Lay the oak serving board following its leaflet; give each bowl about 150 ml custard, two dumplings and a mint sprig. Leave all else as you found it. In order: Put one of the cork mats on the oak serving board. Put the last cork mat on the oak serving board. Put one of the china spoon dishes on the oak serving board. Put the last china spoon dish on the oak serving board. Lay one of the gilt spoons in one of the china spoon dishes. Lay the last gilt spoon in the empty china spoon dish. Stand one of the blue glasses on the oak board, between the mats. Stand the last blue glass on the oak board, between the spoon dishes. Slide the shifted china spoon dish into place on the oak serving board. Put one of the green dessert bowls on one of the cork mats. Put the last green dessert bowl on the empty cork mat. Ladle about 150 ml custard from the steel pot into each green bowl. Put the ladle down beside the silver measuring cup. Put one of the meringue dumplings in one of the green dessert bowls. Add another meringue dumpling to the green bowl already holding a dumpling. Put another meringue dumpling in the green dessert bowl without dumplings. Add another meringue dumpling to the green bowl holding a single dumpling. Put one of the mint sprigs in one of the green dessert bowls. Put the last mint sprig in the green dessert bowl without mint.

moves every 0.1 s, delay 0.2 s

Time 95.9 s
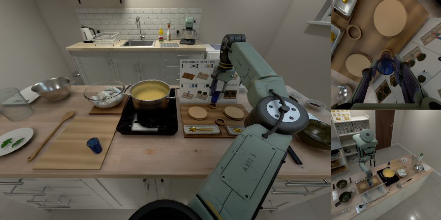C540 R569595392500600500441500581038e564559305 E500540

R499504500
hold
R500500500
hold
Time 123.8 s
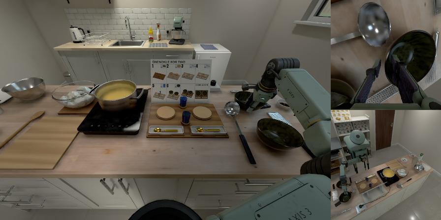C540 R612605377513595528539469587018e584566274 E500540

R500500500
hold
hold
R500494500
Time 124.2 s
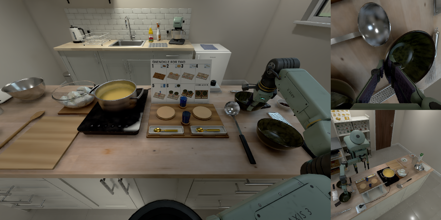C540 R612605377513595528539469587008e584566274 E500540

R499482500
R495467501
R488455500
R478453500
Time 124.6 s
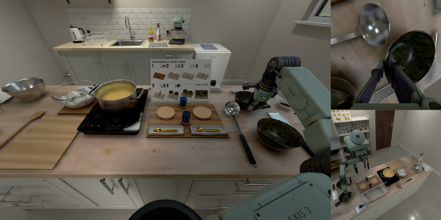C540 R611601377512596527539470587007e582563275 E500540

R464457500
R455469499
R448478497
R446486495
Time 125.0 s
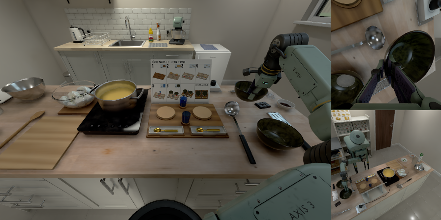C540 R600583377513595528539470587007e579554276 E500540

R444490494
R444493493
R444496491
R444498490e500501502
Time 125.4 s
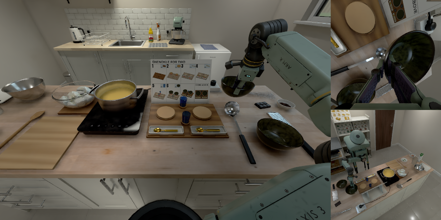C540 R578578375513595528539470587007e578549273 E500540

R444499490e501507508
R445500490e499504509
R444501490e495496509
R444501490e492491510
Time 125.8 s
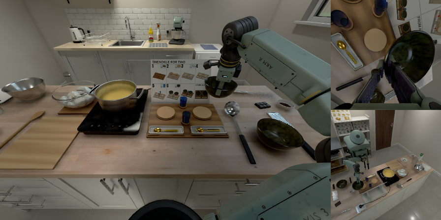C540 R555578371513595528539470587007e577549275 E500540

R444502490
R443503490e491498519
R445504491e491505526
R445506492e488502526
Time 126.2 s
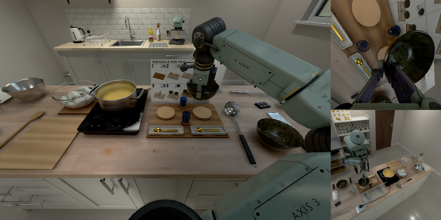C540 R532579367513595527539470587007e574546281 E500540

R444508492
R446510492
R450512493e483501528
R459515494e486512530
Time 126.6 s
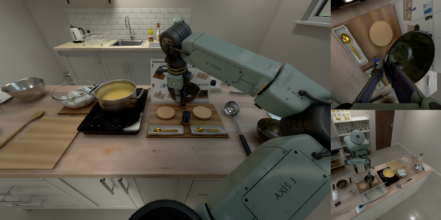C540 R509582364513595527539470587007e567544292 E500540

R470518496e490513524
R482517498
R492514499
R498510499
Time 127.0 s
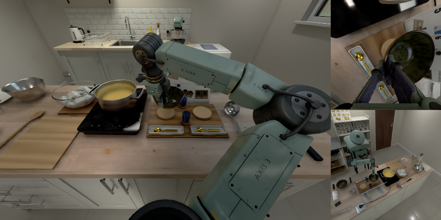C540 R493589362513595527539470587007e562549301 E500540

R501507500
hold
hold
hold
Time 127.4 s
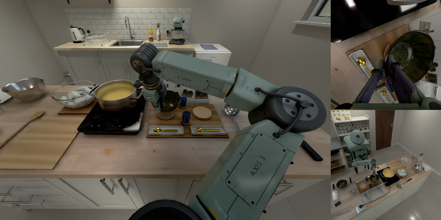C540 R492593362512595527539470587007e563550302 E500540

R500505498
R501512498
R501514498
R501509499
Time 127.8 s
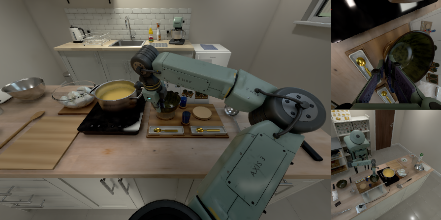C540 R493596361512595527539470587007e564551302 E500540

R500505499
R500503500
R500502500
hold
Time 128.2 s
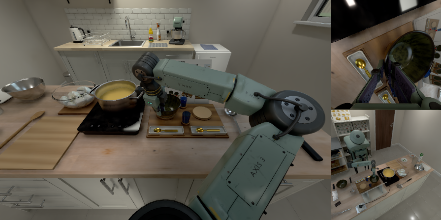C540 R493599361513595528539469587007e564552302 E500540

R500501500500500500500
hold
R500501500499500500516
hold
hold
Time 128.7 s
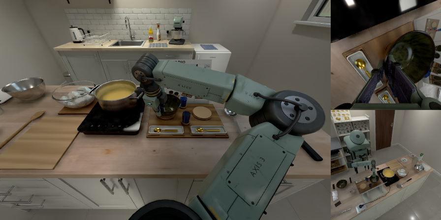C540 R493599361513595528539469587008e564552302 E500540

R500501500
hold
hold
R500498500
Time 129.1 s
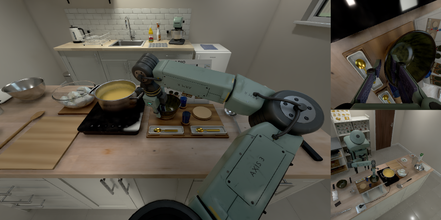C540 R493599361513595528539470587024e564553302 E500540

R499489497
R498479494
R499476491
R505478491
R519484487
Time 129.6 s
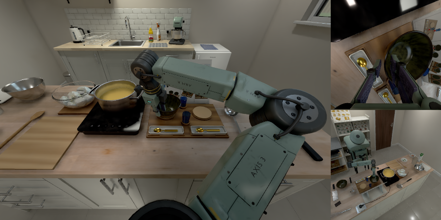C540 R492594359513595528539470587023e563549301 E500540

R534488484
R545493480
R550495480500500500500
R553498480
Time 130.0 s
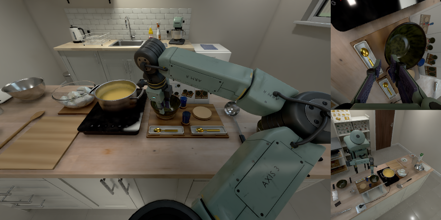C540 R502587354513595528539469587024e572551290 E500540

R555499480e525513448
R555500481e519508445
R554500481e515508446
R556500482e510503443
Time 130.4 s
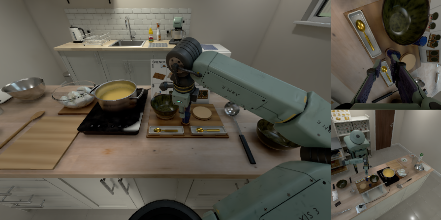C540 R523586345512595528539469587023e582556269 E500540

R556500483e507506447
R556501483e505512455
R555502483e502511457
R556501483e498504456
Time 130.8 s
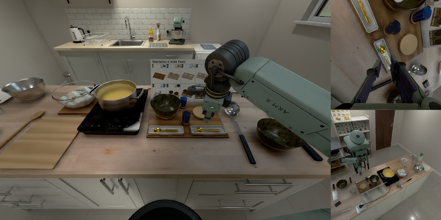C540 R546586338512595528539469587023e586560247 E500540

R554501483e497506463
R556501483
R554501483
R556500483
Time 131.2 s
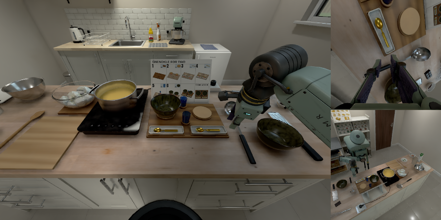C540 R569587330512595528539469587024e585564232 E500540

R555500483
R555501483
R553501484
R549501485
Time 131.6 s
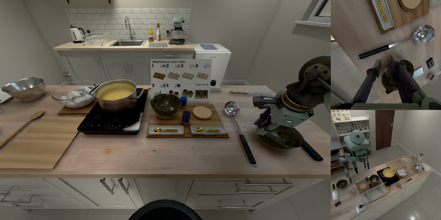C540 R592587323512595528539470587023e584569224 E500540

R542501487
R529503492
R520504495
R510504497
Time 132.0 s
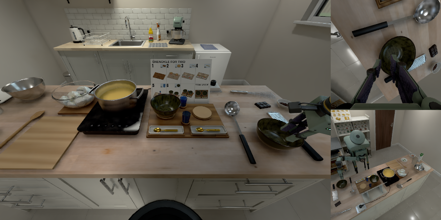C540 R611587317512595528539470587023e584571222 E500540

R505503498
hold
hold
hold
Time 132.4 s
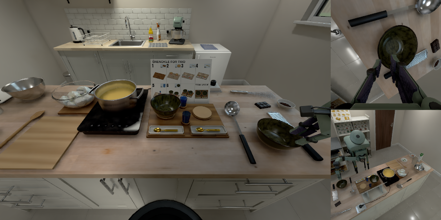C540 R615589316512595528539470587023e584572222 E500540

hold
hold
hold
R499501500
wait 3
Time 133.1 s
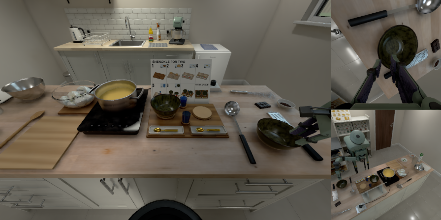C540 R615589316513595528539469587023e584572222 E500540

R494507499500500500506
R487514498
R484520498
R486523499
R492523502
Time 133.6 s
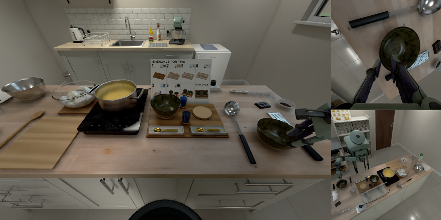C540 R612593315513595528539469587030e584575219 E500540

R498521504
R501516505
R501511504
R501506502
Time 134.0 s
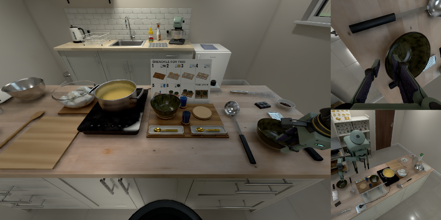C540 R609602316513595528539469587030e584580218 E500540

R501504501
hold
R500501500
hold
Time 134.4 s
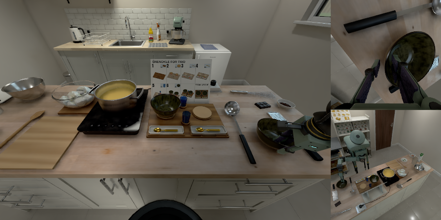C540 R610604317513595528539469587029e584581219 E500540

hold
R500500500500500500470
hold
hold
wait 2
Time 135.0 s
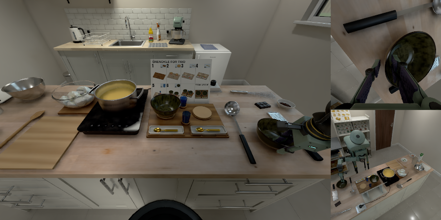C540 R609605317513595528539469587022e584581218 E500540

hold
hold
hold
R499495500
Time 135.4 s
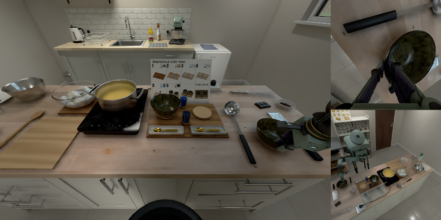C540 R609605317513595528539469587008e584581218 E500540

R498488501
R490480505
R478477511
R466476517
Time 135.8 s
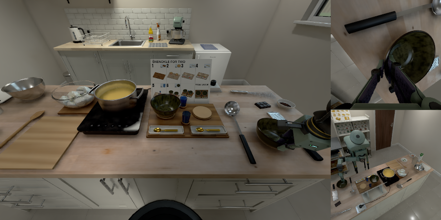C540 R609602317512596527539471587007e584578220 E500540

R457477522
R453479524
R451481526
R452485527
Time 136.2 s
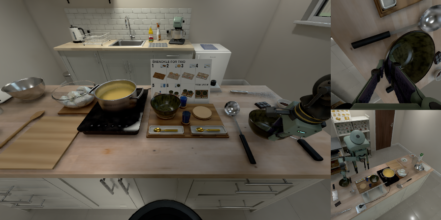C540 R594593325513595527539470587007e585570227 E500540

R451487530
R453491531
R453494533
R453497534
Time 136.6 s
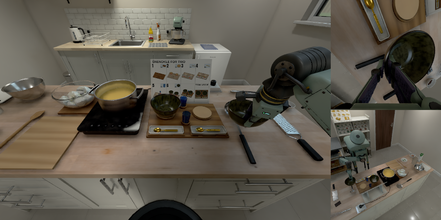C540 R574587337513596527539470587007e586562241 E500540

R454499534
R456500533
R461502531
R470504524
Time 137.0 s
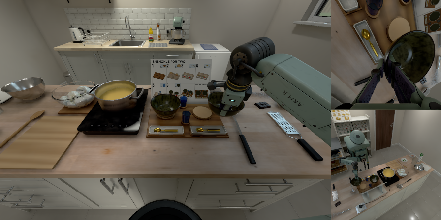C540 R555587351513596527539471587007e583555259 E500540

R478506517
R487508510
R495510504
R499510500
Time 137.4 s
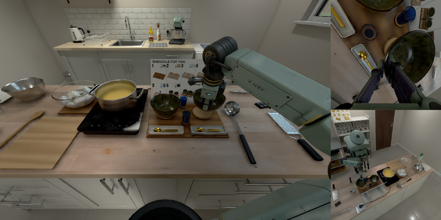C540 R543589360513596527539470587007e581553269 E500540

R500507500
hold
R500500500
hold
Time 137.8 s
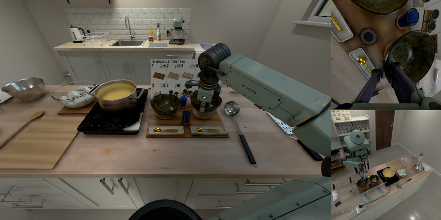C540 R543593361512595527539470587007e581555269 E500540

hold
R500505500
R500511499
R500512499
R500508499
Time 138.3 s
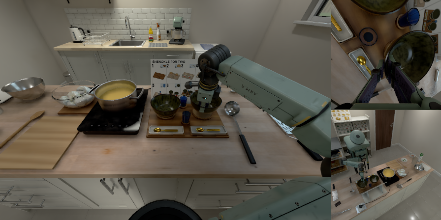C540 R543595361512595527539470587007e582556269 E500540

R500505500
R500503500
hold
R500501500501500500500
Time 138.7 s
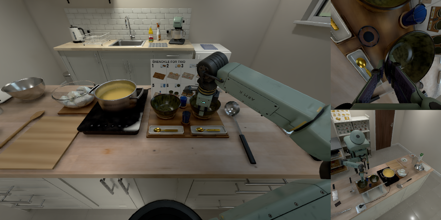C540 R542598361513595528539470587007e582557269 E500540

hold
hold
R500501500499500500516
hold
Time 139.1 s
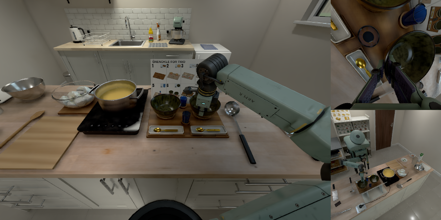C540 R542599361513595529539469587007e583557268 E500540

hold
hold
hold
hold
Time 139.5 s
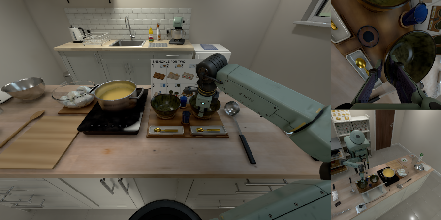C540 R542599361513595528539469587024e582557269 E500540

R500498500
R499489497
R497480494
R498477493
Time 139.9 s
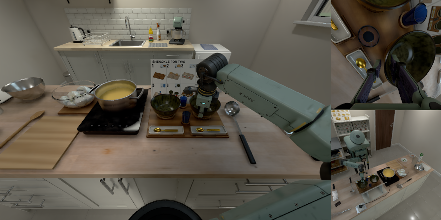C540 R542597360513595528539470587024e582557268 E500540

R501481493500499500500
R506487493499494500500
R510490493498488499500
R514493492497484498500
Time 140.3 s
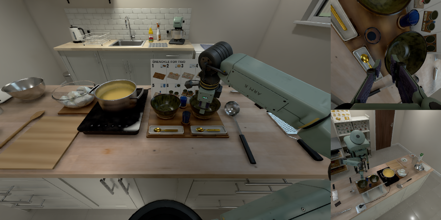C540 R543589357512595528536470588024e582554266 E500540

R516495492496482498500
R517498492496481498500
R517499492497480498500
R517500492497480498500
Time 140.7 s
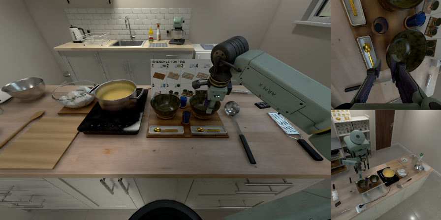C540 R549587354508596526512473596024e584557262 E500540

R516500493496481498500
R516502494496481498500
R515503494497480498500e501498489
R515503494497480498500e500495489
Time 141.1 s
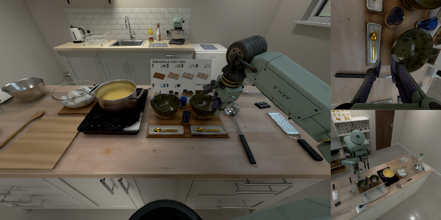C540 R556587351503597523484478596024e585562260 E500540

R515503493496480498500
R515504494496480498500e501503496
R515505495497481498500e499494493
R515505495497481498500e499494494
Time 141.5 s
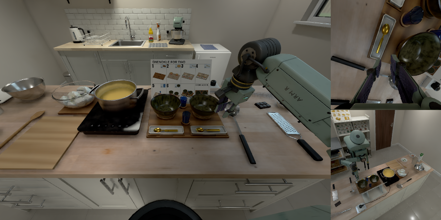C540 R562589348499598518456483588024e586562256 E500540

R515505494497480498500
R514506495496480498500e501503498
R515506495496480498500e498493496
R515506495496480498500e498492496
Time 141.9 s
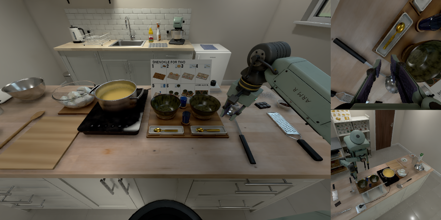C540 R568591346497599514433488573024e586561254 E500540

R516505495497481498500
R516505496497480498500
R517506495497480497500
R517506495497481497500
